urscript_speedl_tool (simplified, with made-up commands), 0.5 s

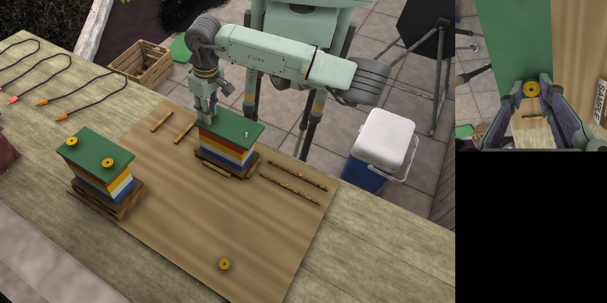R -53 648 632, 0 100 0, -63 0 -78, 26. Base. Camera 824, 0 80 61, 100 0 0

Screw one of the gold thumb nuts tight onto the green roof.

speedl(in_tool([0.000, 0.001, 0.001, 0.00, 0.00, 0.16]), a=5)
rq_move(255)
set_base([0.000, 0.000, 0.000])
